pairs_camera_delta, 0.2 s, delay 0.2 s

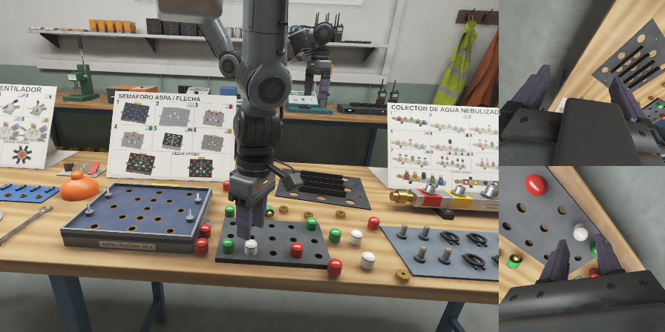R 3 123 550, -5 93 37, -54 29 -79, 41. L 249 -273 1030, -4 92 38, 30 37 -88, 94. Base. Camera 399, 4 -92 -38

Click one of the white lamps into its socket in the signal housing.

R: position x=+1 y=+19 z=+9 rotation rx=+0.3 ry=+0.2 rz=-0.4 | L: position x=+0 y=+0 z=+0 | base forward=+0 left=+0 turn_left=+0.0
